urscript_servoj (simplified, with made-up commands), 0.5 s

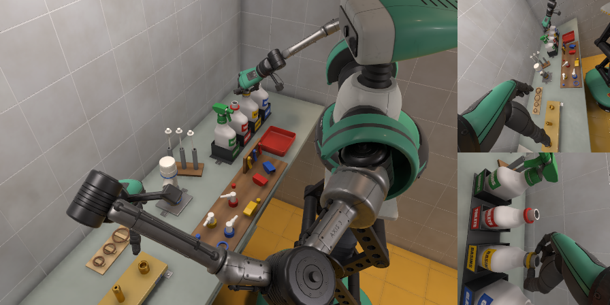R joints 28 102 -58 116 -138 24 -169, 408 -482 1002, 21 -48 -85, 85 51 -8, 20, tips 17 22 107, 17 70 108, 6 43 68, -10 42 60, -22 40 54. L joints 71 71 -38 77 110 -103 -57, 438 422 1260, 0 1 -100, -35 94 0, 96, tips 15 12 123, 21 -106 124, 4 -106 125, -13 -107 122, -28 -104 102. Torso joints 390. Base. Camera 156 784 1823, 19 -72 -67, -97 -24 -2
right: servoj([0.4860, 1.7881, -1.0038, 2.0273, -2.4015, 0.4204, -2.9477])
right: rq_move(202)
right: set_thumb([0.017, 0.022, 0.107])
right: set_index([0.017, 0.070, 0.108])
right: set_middle([0.006, 0.043, 0.068])
right: set_ring([-0.010, 0.042, 0.060])
right: set_little([-0.022, 0.040, 0.054])
left: servoj([1.2350, 1.2395, -0.6691, 1.3476, 1.9219, -1.7955, -1.0004])
left: rq_move(0)
left: set_thumb([0.015, 0.012, 0.123])
left: set_index([0.021, -0.106, 0.124])
left: set_middle([0.004, -0.106, 0.125])
left: set_ring([-0.013, -0.107, 0.122])
left: set_little([-0.028, -0.104, 0.102])
set_torso([0.390])
set_base([0.000, 0.000, 0.0000])

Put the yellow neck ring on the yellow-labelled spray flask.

right: servoj([0.4876, 1.7690, -1.0214, 2.0150, -2.4416, 0.4161, -2.9227])
right: rq_move(209)
right: set_thumb([0.016, 0.023, 0.106])
right: set_index([0.017, 0.068, 0.107])
right: set_ring([-0.010, 0.041, 0.061])
right: set_little([-0.021, 0.041, 0.053])
